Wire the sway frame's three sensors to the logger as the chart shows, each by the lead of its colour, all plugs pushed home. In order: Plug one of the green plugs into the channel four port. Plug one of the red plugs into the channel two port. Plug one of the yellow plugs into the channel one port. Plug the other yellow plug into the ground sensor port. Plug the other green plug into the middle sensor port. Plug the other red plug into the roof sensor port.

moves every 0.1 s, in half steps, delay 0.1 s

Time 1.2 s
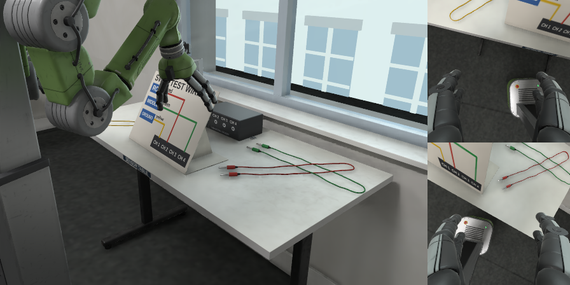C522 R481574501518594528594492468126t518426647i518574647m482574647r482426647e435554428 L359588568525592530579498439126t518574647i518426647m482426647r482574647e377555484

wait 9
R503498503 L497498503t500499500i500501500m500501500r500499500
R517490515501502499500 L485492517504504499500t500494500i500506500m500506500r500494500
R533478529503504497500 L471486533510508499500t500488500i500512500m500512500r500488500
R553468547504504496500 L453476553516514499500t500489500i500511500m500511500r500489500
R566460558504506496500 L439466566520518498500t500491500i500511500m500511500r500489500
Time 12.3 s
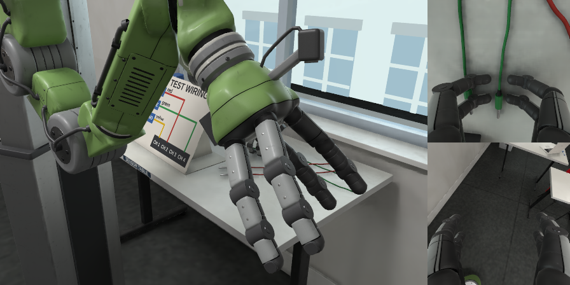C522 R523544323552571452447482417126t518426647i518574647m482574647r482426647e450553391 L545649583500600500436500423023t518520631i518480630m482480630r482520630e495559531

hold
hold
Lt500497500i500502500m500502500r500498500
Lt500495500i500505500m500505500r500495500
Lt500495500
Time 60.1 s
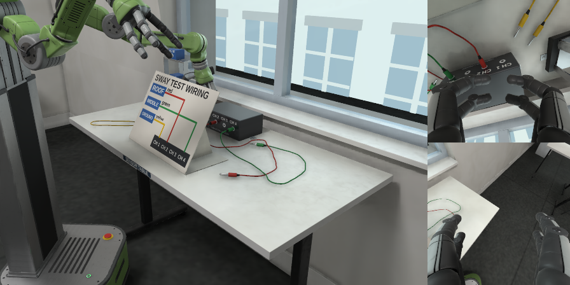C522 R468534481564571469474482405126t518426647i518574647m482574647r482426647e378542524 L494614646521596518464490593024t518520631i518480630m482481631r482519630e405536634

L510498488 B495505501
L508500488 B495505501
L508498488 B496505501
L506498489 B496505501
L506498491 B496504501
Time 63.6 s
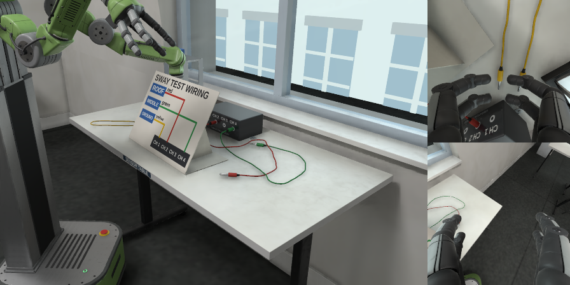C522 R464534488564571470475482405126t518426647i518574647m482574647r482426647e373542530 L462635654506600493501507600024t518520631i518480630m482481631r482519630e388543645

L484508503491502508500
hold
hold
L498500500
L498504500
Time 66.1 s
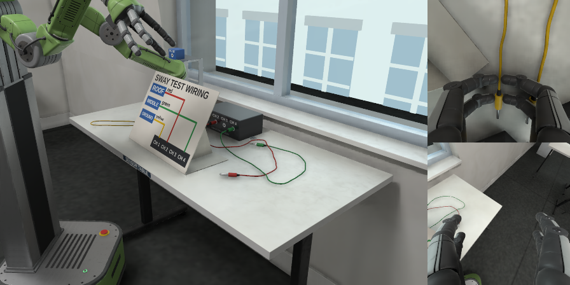C522 R464534488564571470474482405126t518426647i518574647m482574647r482426647e373542530 L459649654500599486503514599001t518510631i518493631m482487631r482514630e396545649

Lt500496500i500506500
L498500500t500500499i500502499
Lt500495496i500510494m500509496r500491496
Lt500489492i500517488m500516491r500484491
Lt500486490i500521484m500520487r500480487
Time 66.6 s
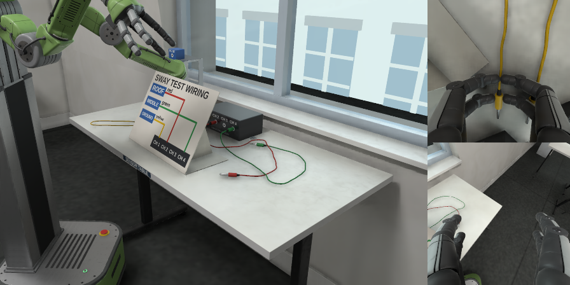C522 R464534488564571470474482405126t518426647i518574647m482574647r482426647e373542530 L458649654499599486503514599000t518509631i518494632m482488630r482514630e396545649

Lr500481488
hold
hold
L498492500
L498484502
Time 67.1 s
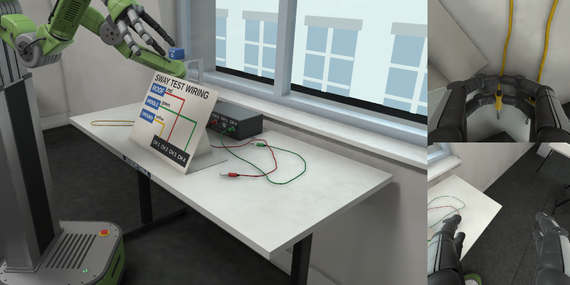C522 R464534488564571470474482405126t518426647i518574647m482574647r482426647e373542530 L458649654499599486503514599000t519509631i518495631m482489630r482512629e396545649

L499478504
L499472504
L498462502498498498500
L500456500493492495500
L506466491486480491500
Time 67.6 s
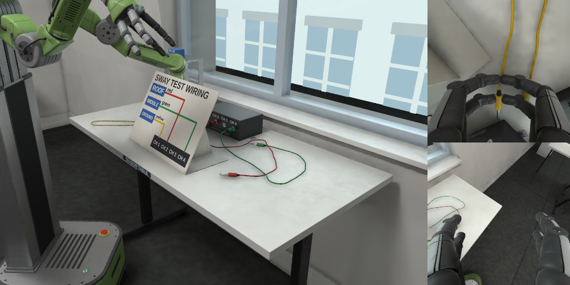C522 R464534488564571470474482405126t518426647i518574647m482574647r482426647e373542530 L459640655502599484501516599000t519509631i518495631m482489630r482512629e391544648

L511480482477468486500
L516494470471462486500
L523504463466458484500
L532504455465456487500
L541500451465456491500
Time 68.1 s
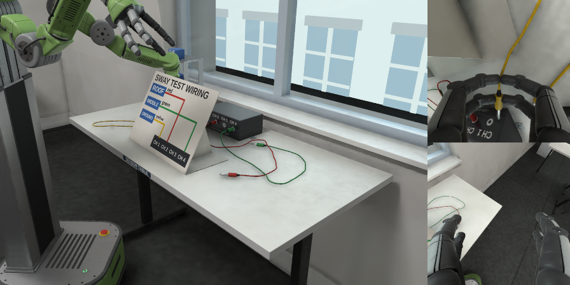C522 R464534488564571470474482405126t518426647i518574647m482574647r482426647e373542530 L465638645523590462470543585000t519509631i518495631m482489629r482512629e386545649

L547496452472460493500
L547498462479464496500
L540502475485472499500
L531506490492480502500
L516504497496488501500
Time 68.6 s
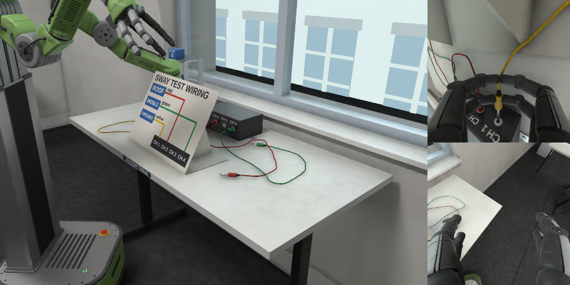C522 R464534488564571470474482405126t518426647i518574647m482574647r482426647e373542530 L477639637537582456448557564000t518508631i518495631m482489629r482512629e391546648

hold
hold
hold
hold
hold
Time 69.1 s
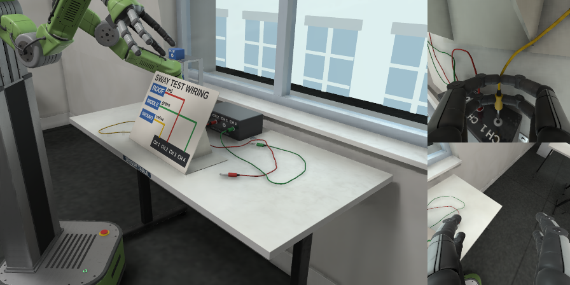C522 R464534488564571470474482405126t518426647i518574647m482574647r482426647e373542530 L478639637538582456447558562000t518508631i518495631m482489629r482512629e391546648

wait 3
L498498500
hold
hold
L505500503
L510500508
L512498510498498500500
L510498510
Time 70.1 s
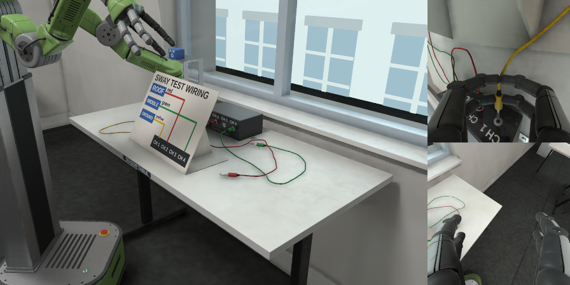C522 R464534488564571470474482405126t518426647i518574647m482574647r482426647e373542530 L479639638538582456447558562000t518508631i518495631m482489629r482512629e394545649

L510498510500500500500
L508498511
L511498512
L513498512
L515494513
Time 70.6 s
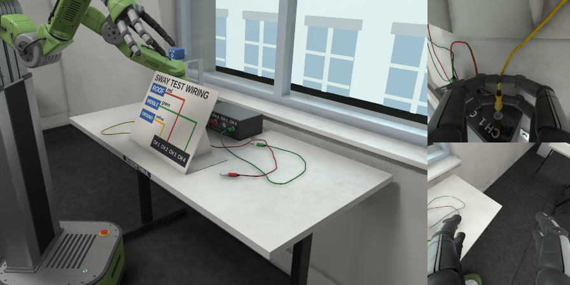C522 R464534488564571470474482405126t518426647i518574647m482574647r482426647e373542530 L482640640537582456447558562000t518508631i518495631m482489629r482512629e398544651

L518492517
L518494519
L520492518
L524490519
L524492519
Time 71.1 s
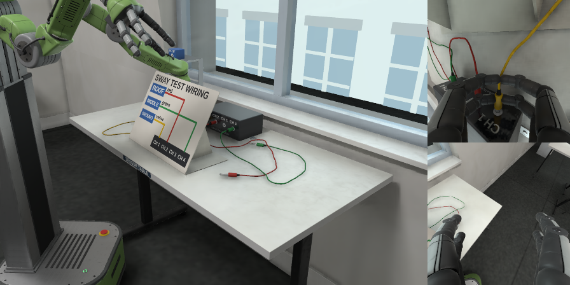C522 R463534487564571470474483405126t518426647i518574647m482574647r482426647e373542530 L485639642537582456447557562000t518508631i518495631m482489629r482512629e403542653

L517494515
hold
hold
hold
hold
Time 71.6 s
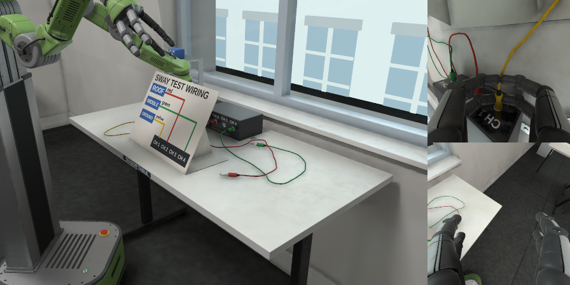C522 R464534487564571470474483405126t518426647i518574647m482574647r482426647e373542530 L486639643537582456447557562000t518508631i518495631m482489629r482512629e404541654

L505494505
L498498500
L495498497
L493498497500500500500
L493498497
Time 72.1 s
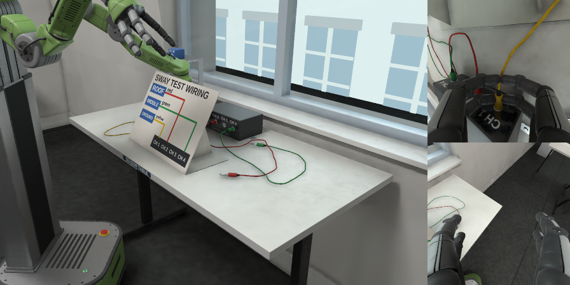C522 R464534488564571470475482405126t518426647i518574647m482574647r482426647e373542531 L486639643538582456447558562000t518508631i518495631m482489629r482512629e402542653

hold
hold
L498500498
L500500500i500520485m500518489
Lt500492494i500512490m500513493r500487493
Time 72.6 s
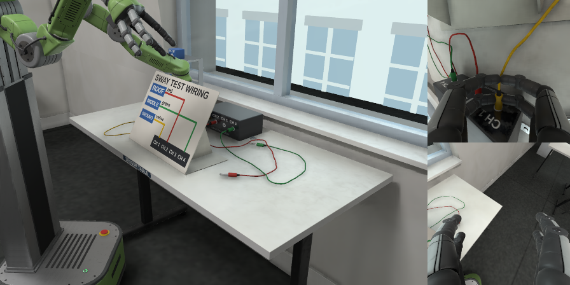C522 R464534488564571470474482405126t518426647i518574647m482574647r482426647e373542531 L486639643537582456447558562000t518508631i518495631m482489629r482512629e402542653

Lt500503498i500498497m500501498r500498498
L498498500t500510500i500487499m500493501r500506501
Lt500511501i500485500m500491501r500507501
Lt500509501i500487501m500492501r500508501
Lt500503501i500495501m500496501r500504501
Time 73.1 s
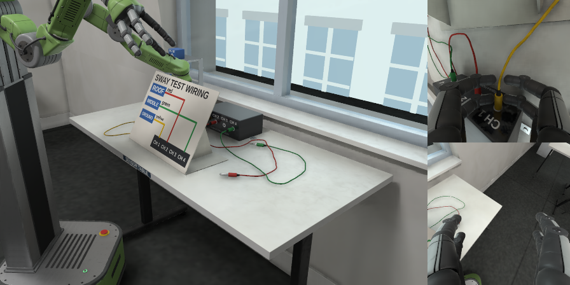C522 R464534488564571470474482405126t518426647i518574647m482574647r482426647e373542530 L486640643537582456447557562019t518518630i518483630m482482630r482518630e402542653

Lm500499500r500501500
Lt500499500
Lm500501500
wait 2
L496492503
L493486506
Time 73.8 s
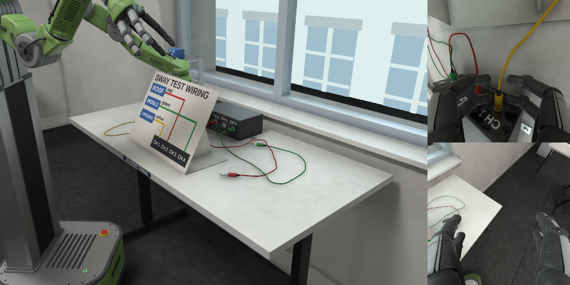C522 R464534488564571470474482405126t518426647i518574647m482574647r482426647e373542530 L486639643537582456447558562023t518519631i518480631m482481631r482520630e402542653

L490482510
L486478511
L486468511506500501500
L486462509515502501500
L485460499529504502500
